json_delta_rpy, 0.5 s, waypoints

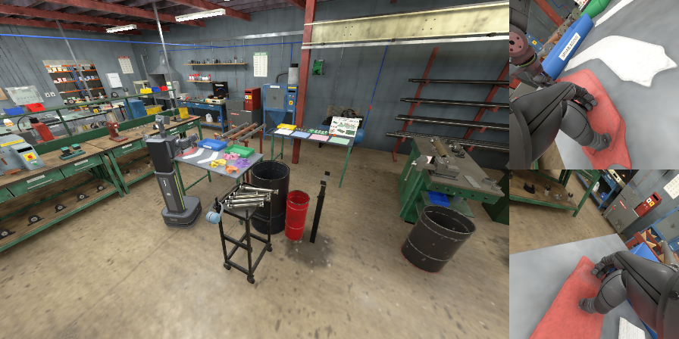R 671 7 837, 0 0 -100, 100 4 0, 47, tips 12 11 104, 18 69 104, 4 72 104, -11 67 103, -23 69 91. L 415 93 837, 1 0 -100, -68 73 0, 51, tips 13 -4 103, 18 -68 105, 4 -68 105, -11 -67 102, -23 -69 92. Base. Camera -1776 -1369 1990, 85 15 -51, 16 -99 -2

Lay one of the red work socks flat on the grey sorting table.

{"right": {"position": {"x": 7.7, "y": 0.1, "z": 0.1}, "rotation": {"roll": 0.1, "pitch": 0.0, "yaw": -0.1}, "grip": 0.55, "thumb": {"thumb_x": 0.0, "thumb_y": -0.2, "thumb_z": 0.0}, "index": {"index_x": 0.0, "index_y": -2.1, "index_z": 0.8}, "middle": {"middle_x": 0.0, "middle_y": -4.0, "middle_z": 1.0}, "ring": {"ring_x": -0.3, "ring_y": 1.0, "ring_z": 0.0}, "little": {"little_x": 0.1, "little_y": 0.2, "little_z": -0.1}}, "left": {"position": {"x": -5.9, "y": 6.6, "z": -0.2}, "rotation": {"roll": 0.1, "pitch": 0.0, "yaw": 0.0}, "grip": 0.04, "thumb": {"thumb_x": 2.1, "thumb_y": -35.8, "thumb_z": -6.2}, "index": {"index_x": 0.0, "index_y": 18.2, "index_z": -3.1}, "middle": {"middle_x": 0.1, "middle_y": 9.8, "middle_z": -2.2}, "ring": {"ring_x": 0.0, "ring_y": 6.1, "ring_z": -0.1}, "little": {"little_x": 0.0, "little_y": 6.1, "little_z": -0.1}}, "base": {"forward": -0.1, "left": 0.2, "turn_left": 0.0}}
